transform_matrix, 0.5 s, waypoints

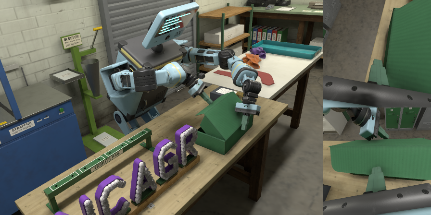R 476 2 170, 67 23 -71, 32 -95 -1, 0. L 675 9 77, 14 -53 -84, -99 -2 -16, 0. Base. Camera 1174 -1063 829, -62 63 -47, 74 67 -7
right matrix: 0.672 0.318 0.669 0.476 0.218 -0.948 0.232 0.002 0.708 -0.010 -0.707 0.170; gripper: 0.000
left matrix: -0.067 -0.988 0.141 0.675 -0.847 -0.019 -0.531 0.009 0.527 -0.155 -0.835 0.077; gripper: 0.000
base: 0.000 0.000 0.000

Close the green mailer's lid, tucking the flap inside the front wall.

right matrix: 0.561 0.263 0.784 0.499 0.145 -0.965 0.220 0.002 0.815 -0.010 -0.580 0.140
left matrix: -0.067 -0.986 0.152 0.675 -0.844 -0.026 -0.535 0.008 0.532 -0.164 -0.831 0.073
